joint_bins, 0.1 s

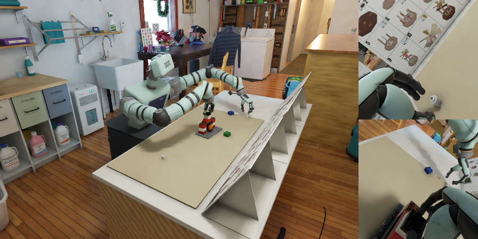R joints 108 40 -54 89 131 -96 25, 528 39 920, -14 -9 -99, 15 98 -11, 18, tips 13 16 91, 15 56 92, 5 37 54. L joints 112 89 -90 94 105 -58 42, 660 348 861, 0 0 -100, -99 14 0, 30, tips 13 -18 105, 20 -61 105, 5 -61 106. Torso joints 82. Base. Camera 1092 -1085 1459, -52 75 -41, 83 56 -2

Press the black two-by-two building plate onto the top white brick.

128 128 128 127 128 128 128 64 128 127 128 128 129 128 128 128 128 125 124 127 126 124 132 130 82 128 125 128 128 130 128 128 131 128 128 128 128 128
